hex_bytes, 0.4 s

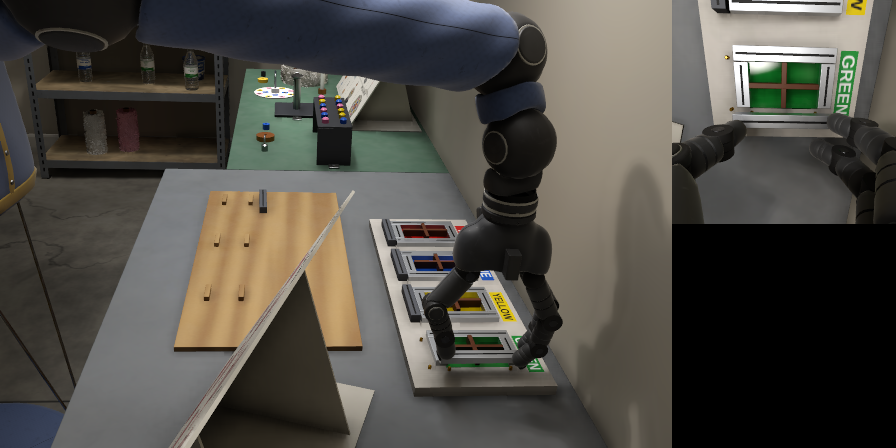R 209 501 711, 1 100 0, 100 -1 3, 74, tips 0 -51 176, 15 54 178, -15 38 177. Base. Camera 561, 2 43 90, 100 -4 0

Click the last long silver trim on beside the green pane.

81380286B8008008009BE80081F7F88007EC8008007F0800800800800
